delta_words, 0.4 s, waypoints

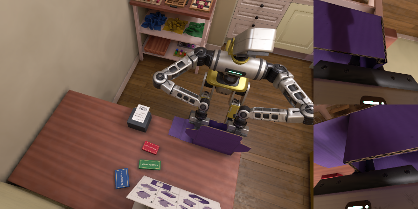R 204 1180 498, -17 87 -46, 94 0 -34, 3. L 414 1173 437, -16 86 -49, 94 -2 -34, 25. Base. Camera 2059, -2 86 51, 100 3 0

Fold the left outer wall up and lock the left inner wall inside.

R left 1 down 7 away 2 tipnear 1 tipleft 1 close 3 L right 12 up 4 near 7 ccw 1 tipright 3 close 15 B500500500
